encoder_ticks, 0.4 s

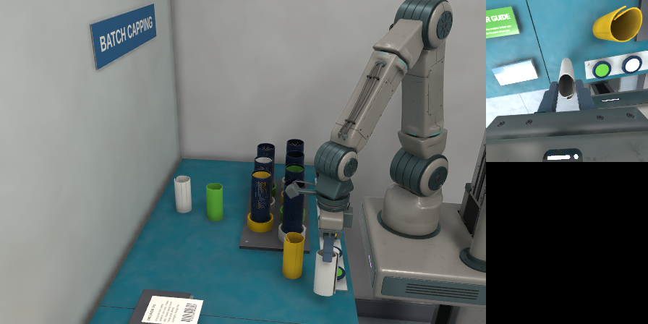R joints -38 8 9 133 -1 39 51, 291 247 157, -1 0 -100, -6 -100 0, 29. Torso joints 488. Base. Camera 369 1061 756, 13 -89 -43, -99 -14 0
1614,2142,2149,3563,2037,2495,2629,29,488,0,0,2048

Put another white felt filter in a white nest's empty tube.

1686,2026,2106,3508,2079,2687,2490,25,488,0,0,2048
